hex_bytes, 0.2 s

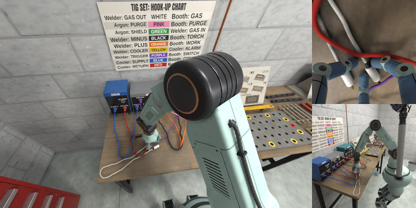R -28 669 315, 5 100 4, 27 -6 96, 25, tips 0 -20 146, 18 11 147, -18 10 146. Base. Head -8 46. Camera 685, 0 72 69, 100 0 0

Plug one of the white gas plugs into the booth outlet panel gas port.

8477D47F87A37BF7FFE498008247FD7E67F08028197F4800800800800800800
